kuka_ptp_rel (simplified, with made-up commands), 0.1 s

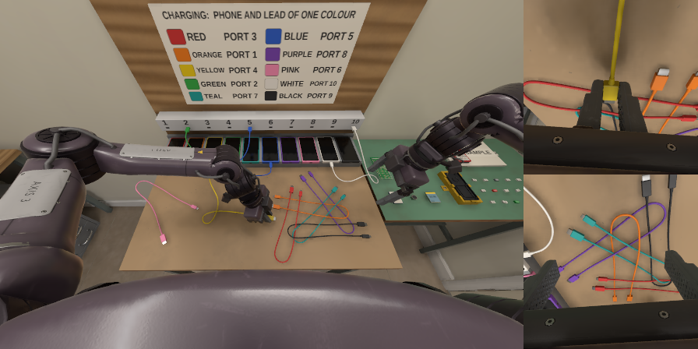R joints 98 83 -95 110 -84 13 35, 410 -359 177, 3 25 -97, -99 13 0, 110. L joints 81 30 -106 111 -53 -5 64, 357 -24 48, -9 -38 -92, 97 -22 0, 15. Torso joints 738. Base. Head 0 55. Camera 127 -3 638, 57 0 -82, 0 -100 0

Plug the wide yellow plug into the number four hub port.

R: PTP_REL {A1 0.02, A2 -0.02, A3 0.01, A4 -0.05, A5 -0.04, A6 0.03, A7 -0.03}
L: PTP_REL {A1 1.33, A2 1.55, A3 0.56, A4 0.21, A5 -0.01, A6 -1.13, A7 6.65}
L: GRIP(0.1)
